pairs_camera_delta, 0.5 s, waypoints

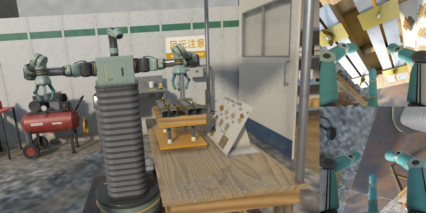R -710 -45 1526, 7 98 21, 100 -5 -7, 56, tips 0 -36 146, 31 18 146, -31 18 146. L 134 -124 1611, 7 98 21, 96 -12 24, 68, tips 0 42 147, 36 -21 147, -36 -21 147. Base. Camera 537, -7 -98 -21

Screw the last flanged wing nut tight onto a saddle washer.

R: position x=+0 y=+0 z=+0 grip=+1 thumb thumb_x=+0 thumb_y=+0 thumb_z=+0 index index_x=+0 index_y=+0 index_z=+0 middle middle_x=+0 middle_y=+0 middle_z=+0 | L: position x=+11 y=-3 z=+13 rotation rx=+0.0 ry=-1.0 rz=-0.2 grip=-19 thumb thumb_x=+0 thumb_y=-12 thumb_z=+0 index index_x=-10 index_y=+6 index_z=+0 middle middle_x=+10 middle_y=+6 middle_z=+0 | base forward=+0 left=+0 turn_left=+0.0
